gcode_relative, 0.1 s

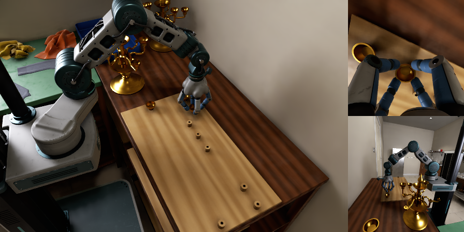R 588 90 49, 0 0 -100, -23 -97 0, 40, tips 0 -30 157, 28 0 157, 0 28 157, -30 0 157. Base. Camera 223 -656 853, 24 65 -72, 94 -35 -1

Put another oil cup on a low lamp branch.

G91 G1 X0.0 Y0.1 Z13.5 A0.0 B0.0 C1.0 S21.2
M100 (thumb) 0.0 9.4 -7.5
M100 (index) -12.4 0.0 -13.3
M100 (middle) 0.0 -12.0 -12.6
M100 (ring) 11.5 0.0 -13.4
